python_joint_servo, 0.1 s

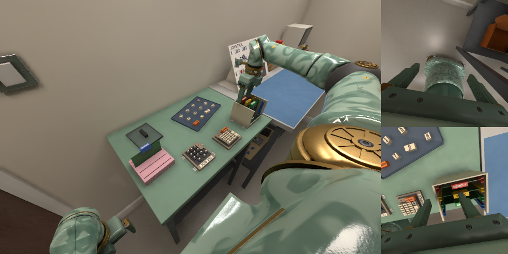R joints 89 91 -81 79 -125 108 -45, 375 -646 993, 3 -1 -100, -3 -100 1, 62. L joints 10 -4 -30 113 66 -158 97, 341 72 781, 0 0 -100, 0 -100 0, 110. Torso joints 318. Base. Head -44 44. Camera 132 -58 1358, 52 -50 -70, -69 -72 0
right.servo_j([1.554, 1.583, -1.408, 1.371, -2.180, 1.887, -0.783])
right.gripper.move(0.062)
left.servo_j([0.170, -0.068, -0.527, 1.965, 1.146, -2.749, 1.701])
left.gripper.move(0.110)
torso.move(0.318)
base.move(0.000, 0.000, 0.000)
head.move(-0.767, 0.769)

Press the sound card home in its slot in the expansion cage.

right.servo_j([1.541, 1.573, -1.380, 1.571, -2.205, 1.928, -0.603])
left.servo_j([0.171, -0.068, -0.527, 1.965, 1.146, -2.748, 1.701])
head.move(-0.765, 0.769)
